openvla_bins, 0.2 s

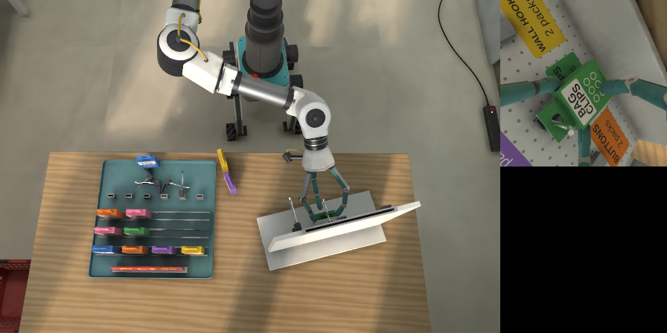R 204 126 1041, 17 88 44, 77 -40 50, 54, tips 0 -36 199, 23 13 198, -32 19 200. Base. Camera 1139, 0 -30 -95

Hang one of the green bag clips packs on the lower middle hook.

128 128 128 128 128 128 57 128 124 129 128 128 128 124 134 129 128 128 128
